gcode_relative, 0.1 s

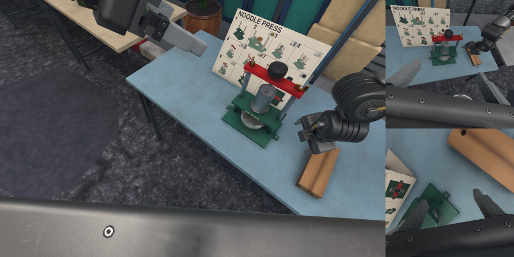R 435 -360 130, 38 -16 -91, -91 -26 -33, 90. L 402 41 512, 38 -67 -64, -86 -50 2, 110. Base. Camera 118 4 669, 52 3 -85, 6 -100 0

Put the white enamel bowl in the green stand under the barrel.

T1 G91 G1 X3.7 Y-14.8 Z-2.2 A-0.3 B0.0 C0.6 S89.7
